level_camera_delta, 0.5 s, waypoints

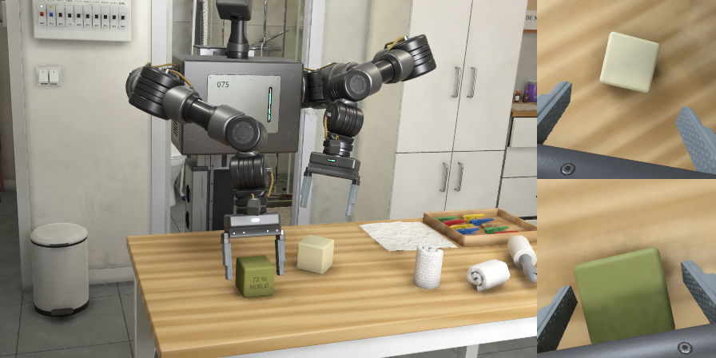R -1 528 1195, 10 94 -32, -95 0 -31, 100. L 156 438 1378, -15 94 -31, -90 0 43, 100. Camera 1403, 1 26 96, 100 -5 0

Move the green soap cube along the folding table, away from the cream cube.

R502517496499500500450 L500500501
